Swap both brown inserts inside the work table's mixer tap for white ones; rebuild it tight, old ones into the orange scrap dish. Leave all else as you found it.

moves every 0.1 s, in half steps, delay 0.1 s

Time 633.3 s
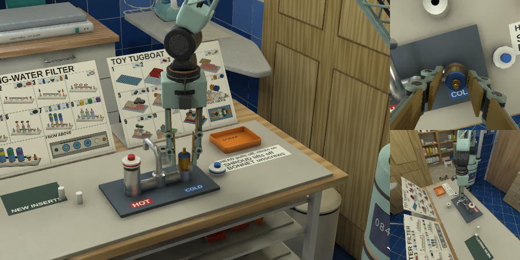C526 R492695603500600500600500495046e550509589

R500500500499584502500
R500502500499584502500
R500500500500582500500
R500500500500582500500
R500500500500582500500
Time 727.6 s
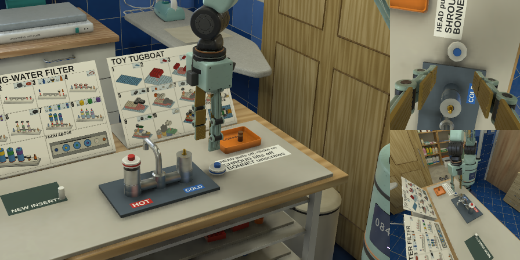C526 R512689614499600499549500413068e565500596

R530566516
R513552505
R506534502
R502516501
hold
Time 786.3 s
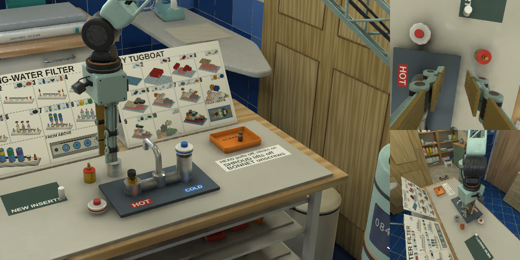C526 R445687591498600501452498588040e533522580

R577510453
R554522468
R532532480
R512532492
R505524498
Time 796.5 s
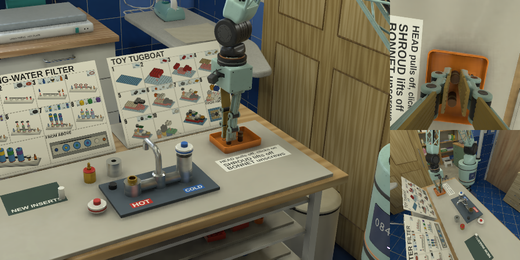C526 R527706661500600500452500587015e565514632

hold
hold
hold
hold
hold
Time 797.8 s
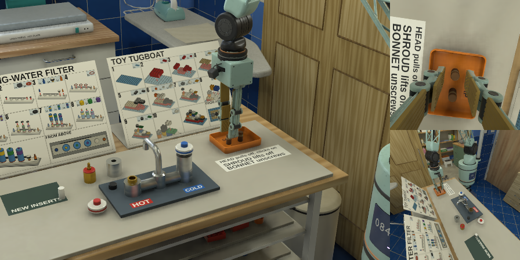C526 R526697661499600500451499587044e571506626

R468392478
R446410463
R428430449
R410462440
R402486433
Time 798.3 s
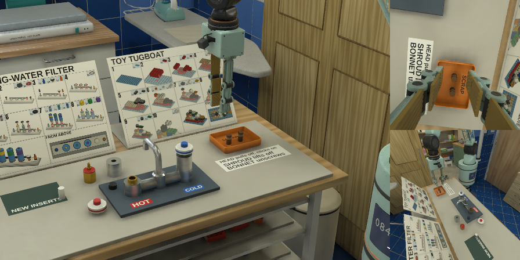C526 R517675654499600501452499588044e577498613

R398500431
R398504431
R399502429
R397504429
R399502429
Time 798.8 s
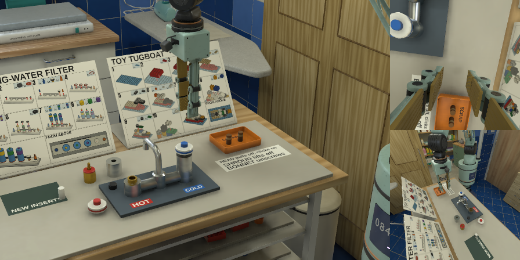C526 R492673637501600501452500588044e564502603

R399502429
R398502431
R399502429
R398502431
R399504429
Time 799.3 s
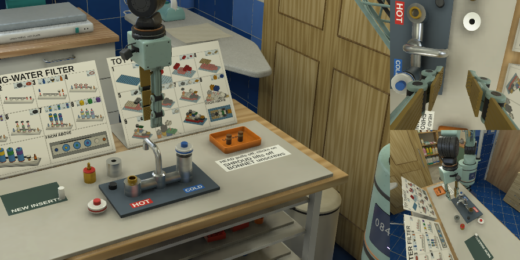C526 R464673618501600501452500587044e547512592

R398504431
R399504429
R398502431
R399504429
R399504429
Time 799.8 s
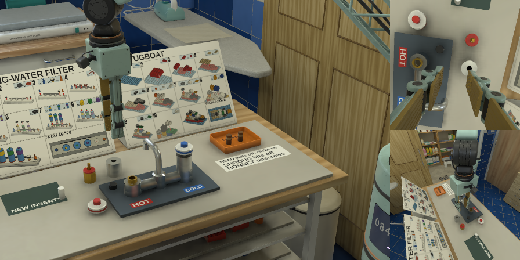C526 R438673601502600501452500588044e532524583

R400508432
R403522435
R411546438
R428576449
R448594464
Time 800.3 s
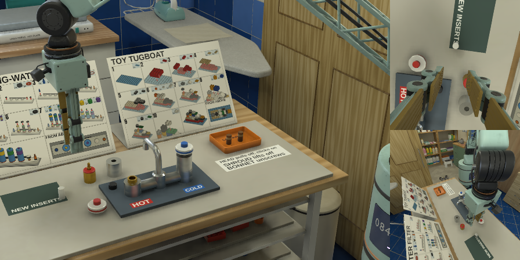C526 R415679584502600501452500587044e516542575

R469596481
R483584489
R493562497
R498540499
R500520500
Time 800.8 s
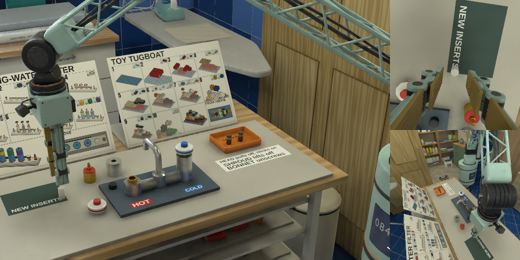C526 R409698580501600500451500587044e509553574

hold
hold
hold
R502516501
R504532501
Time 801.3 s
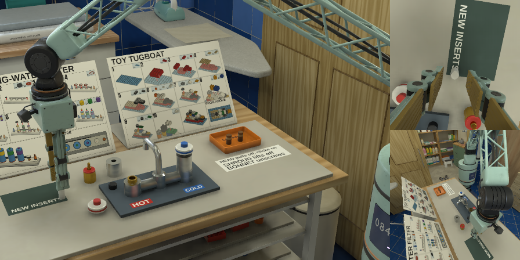C526 R409700580500600500451500587044e509553574

R502538501
R502528501
R500514500
hold
hold
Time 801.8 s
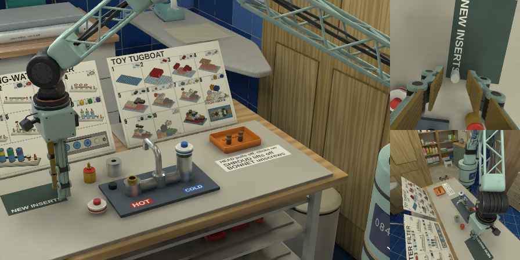C526 R409707580500600500451500587044e507557574

R500500500500500500460
R500502500500500500460
R500502500500500500460
R500500500500500500460
R500500500500500500470
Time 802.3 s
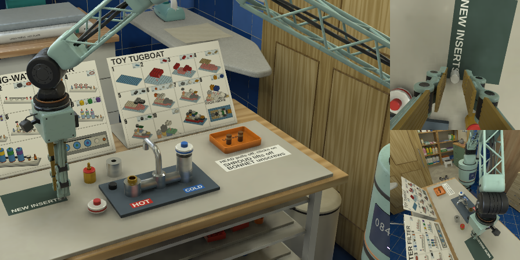C526 R409707580500600500451500587016e507557574

hold
hold
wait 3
R500484500
R506470500
R527454502
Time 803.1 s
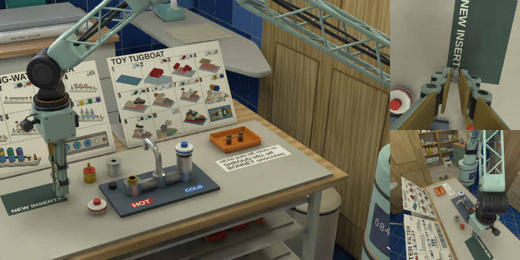C526 R409705580500600500451500587015e508555574

R554452505
R582450505
R601456506
R609462507
R611464508
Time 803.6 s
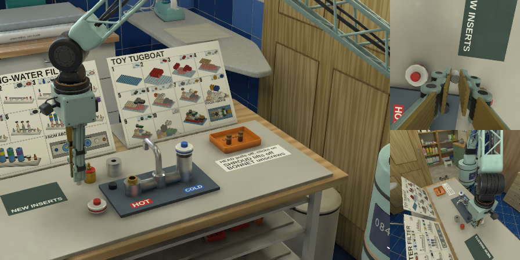C526 R424695581497600500451498587015e519538574

R609468507
R605474508
R590486506
R574498504
R547510502
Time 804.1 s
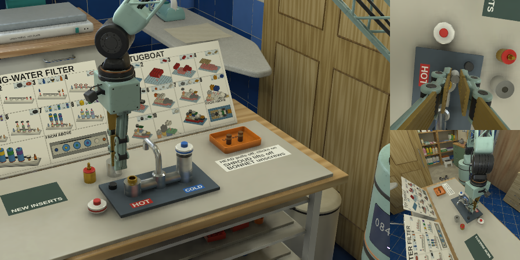C526 R453688583497600500451499587015e537518576

R523516503
R506514500
hold
hold
hold
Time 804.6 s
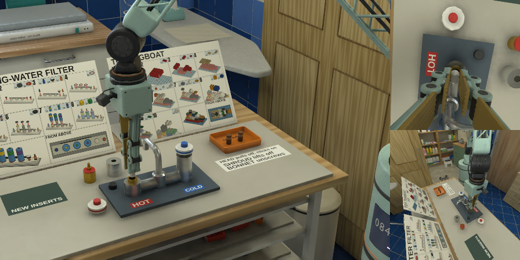C526 R457690583500600500451500587015e537519576

R499506502
R499512502
R499518502
R500520500
R500520500
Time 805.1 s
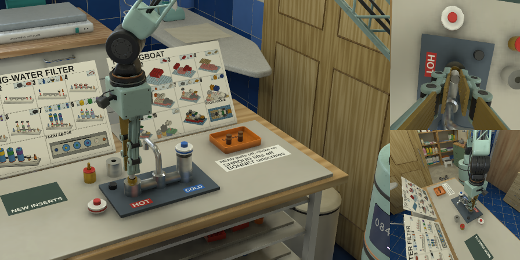C526 R457693583500600500451500587015e535520576

R500520500
R500520500
R500520500
R500508500
R500502500
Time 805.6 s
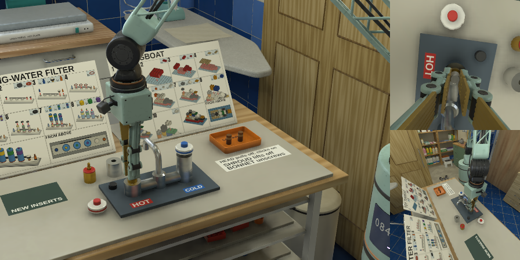C526 R457696583500600500451500587015e534521576

hold
hold
R500502500500500500521
hold
hold
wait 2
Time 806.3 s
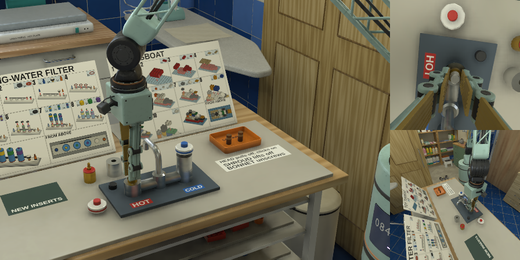C526 R457696583500600500451500587035e534521576

hold
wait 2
R500488500
R499478502500500500504
R495464502
R487460506500502500500
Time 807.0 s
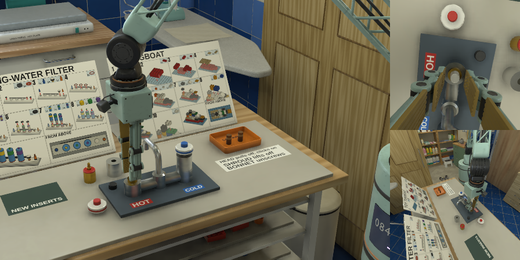C526 R457693584499600500451500587036e536519576

R466466514501514498500
R445480523499528497500
R436502526498536499500
R444520523500534500500
R464538516501522503500
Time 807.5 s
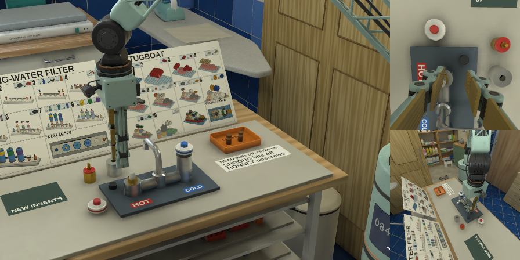C526 R447688588501600499469501595040e531524579

R482554508
R497556503501502503500
R500550500
R500538500
R501524498
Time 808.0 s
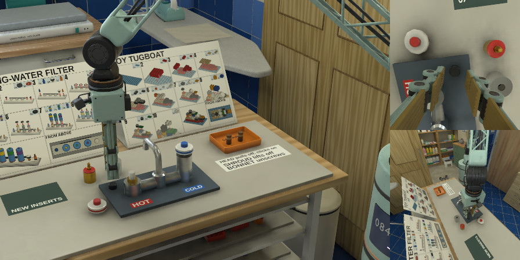C526 R443700590501600500476500597040e525532580

R501512498
R500504500
hold
hold
R500514500
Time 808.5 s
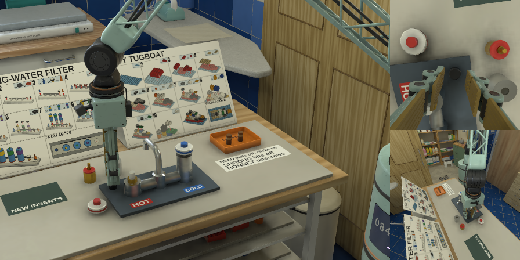C526 R443702590500600500476500597040e524532580

R500526500
R500532500
R501524498
hold
R500506500
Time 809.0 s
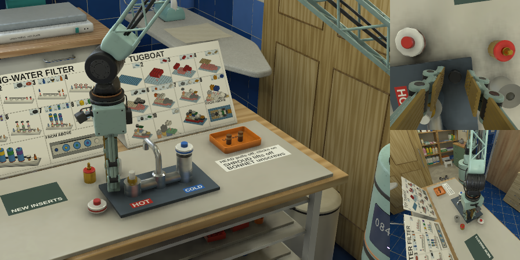C526 R443708589500600500476500597040e522536580

hold
R500500500500500500460
hold
hold
hold
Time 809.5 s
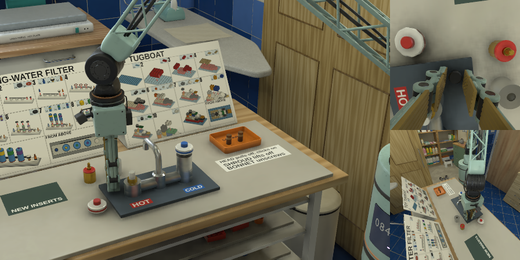C526 R443708589500600500476500597025e522536580

hold
hold
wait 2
R500484500
R500464500
R500432500
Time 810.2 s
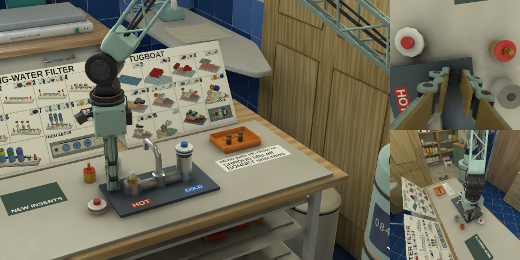C526 R443706589500600500476500597022e523534580

R500410500
R505396498
R515402495499498497500
R534438486499490497500
R552474478499482497500
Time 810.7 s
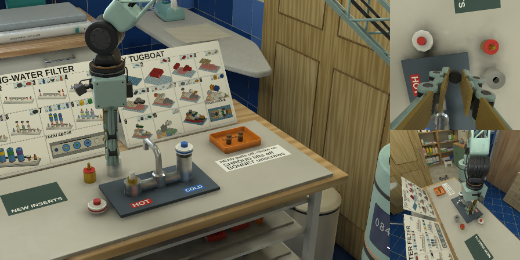C526 R445683589499600500475500597022e535520578

R561514473501476498500
R555532475501476498500
R536538484499476497500
R517530494499478497500
R506516500499486497500
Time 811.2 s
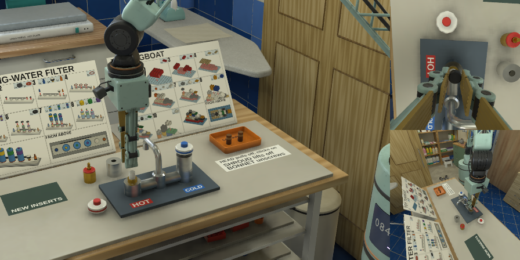C526 R457688583499600500455499589022e538518576

R503506499
R500498500500498500500
R500500500
hold
hold
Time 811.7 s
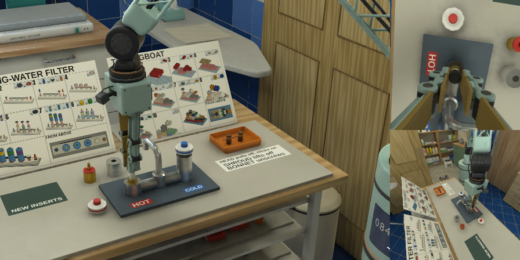C526 R457689583500600500451500587022e537518576

R500506500
R502512501
R502516501
R500516500
R498516499
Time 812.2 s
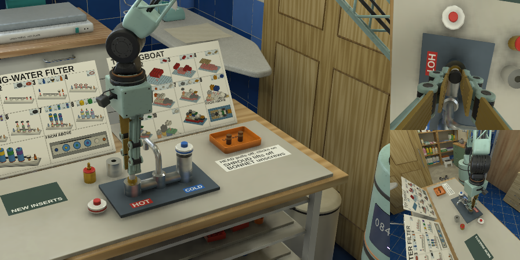C526 R458692583500600500451500587022e536519576

R500516500
hold
hold
hold
R500502500500500500518
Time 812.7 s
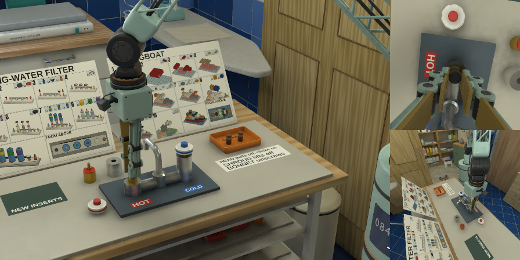C526 R458694583500600500451500587022e535520576

hold
hold
hold
hold
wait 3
R497484501500500500510
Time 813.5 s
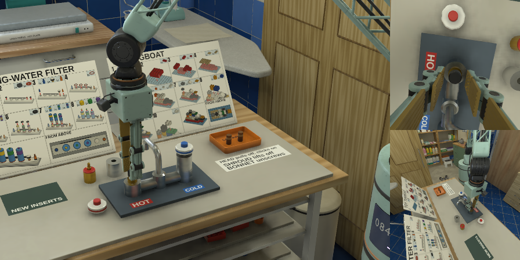C526 R458694583500600500451500587040e535520576

R495470502
R477460514
R455466527
R426482546
R409496554
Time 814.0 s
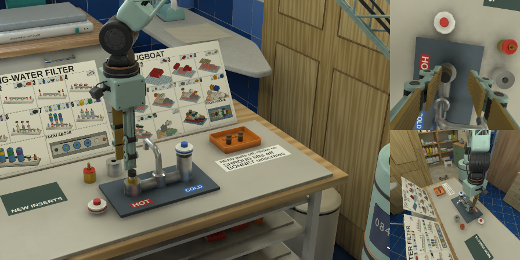C526 R449686589500600500451500587050e535521579

R400512561
R403518560
R415524550
R432530540
R458530524
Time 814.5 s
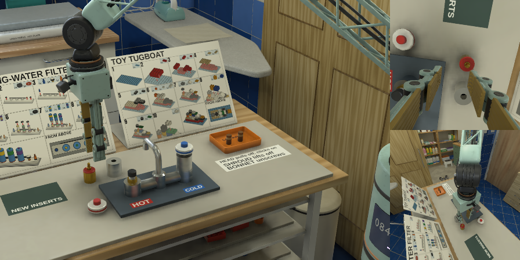C526 R427690602502600499451502587050e521538587

R478526513
R492516503
hold
hold
hold
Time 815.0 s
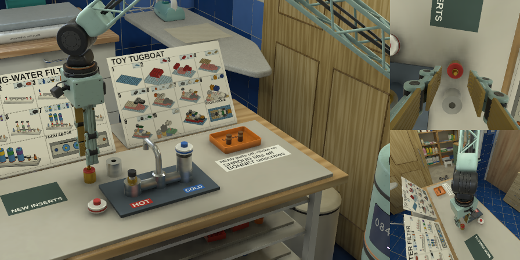C526 R424694604500600500451500587050e519541588

R498512499
R498526499
R500544500
R500552500
R500554500
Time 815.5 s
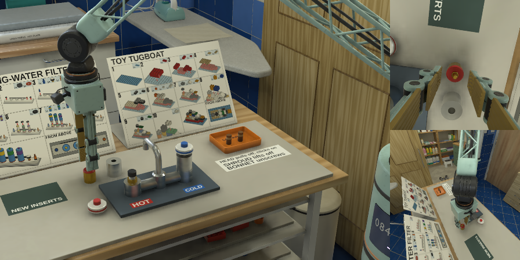C526 R424701604500600500451500587050e516545588

R500546500
R502532501
R500522500
R500512500
hold
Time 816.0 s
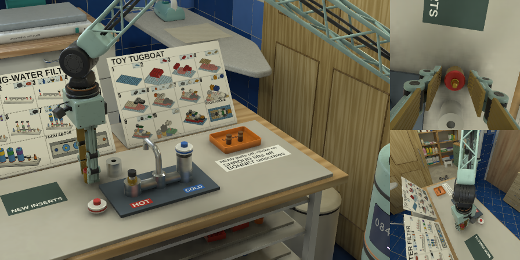C526 R424710604500600500451500587050e513549588

hold
R500500500500500500460
R500500500500500500460
R500500500500500500460
R500500500500500500460
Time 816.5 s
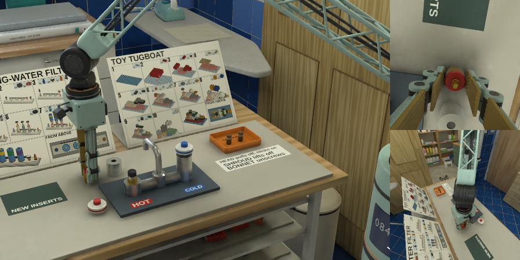C526 R424709604500600500451500587034e513549588

hold
hold
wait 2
R498486499
R501470498
R511444494
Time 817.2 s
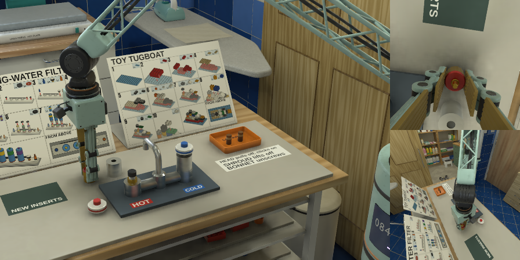C526 R424707603500600500451500587033e514547588

R522428487
R543420474
R563428461
R578442451
R585452450
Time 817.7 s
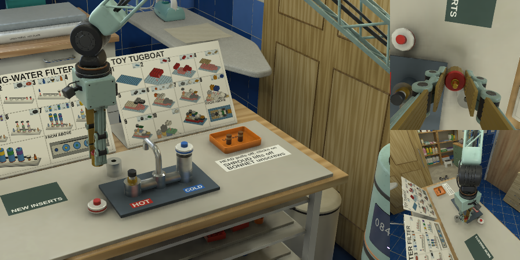C526 R434691597498600500451499587033e524533584

R585462448
R583472449
R572490455
R556506467
R533518481
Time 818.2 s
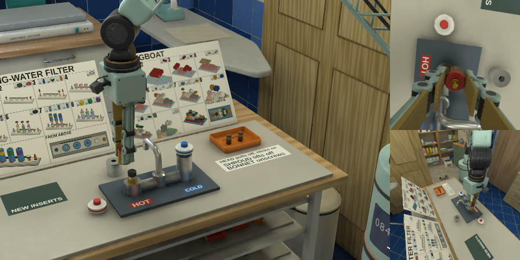C526 R455684584498600501451498587033e540516576

R514520491
R503514497
hold
hold
hold
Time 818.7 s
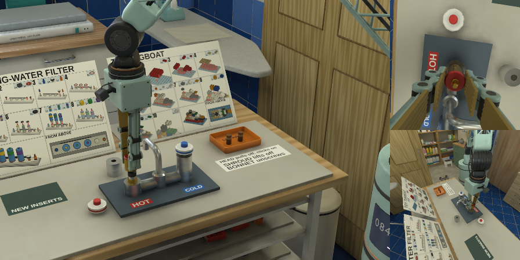C526 R457687583500600500451500587033e538517576

R501508503
R501514503
R502522501
R502522501
R500526500
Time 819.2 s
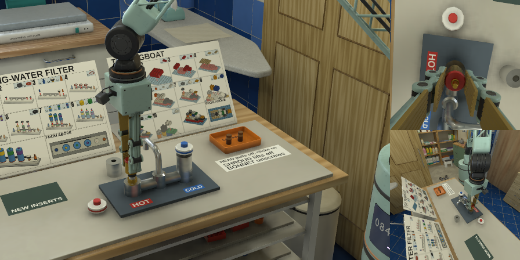C526 R457691583500600500451500587033e537519576

R500528500
R500524500
R500518500
R500508500
hold
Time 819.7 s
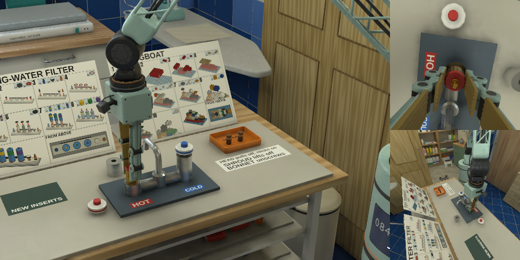C526 R458695583500600500451500587033e534521576

hold
R498504499500534500500
R498506499500568500500
R498506499500586500500
R498506499500586500500
R498506499500586500500
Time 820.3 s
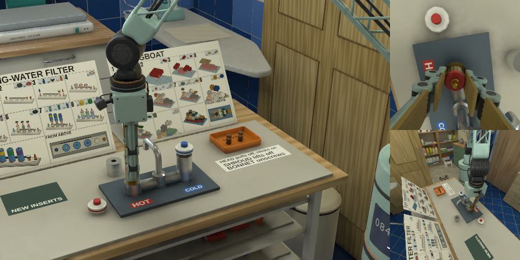C526 R458695583500600500487500599033e534521576

R498506499500586500500
R498506499500586500500
R498506499500586500500
R498506499500584500500
R498506499500586500500
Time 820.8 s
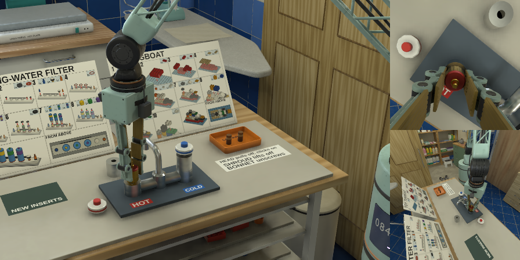C526 R458695583500600500565500576033e534521576

R498506499500586500500
R498506499500586500500
R498506499500586500500
R496506499500586500500
R496506499500586500500
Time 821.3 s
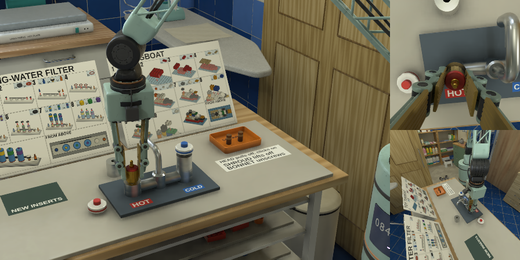C526 R457695583500600500599500511033e534521576

R496506499500586500500
R496506500500586500500
R496506500500584500500
R496506500500586500500
R496506500500586500500
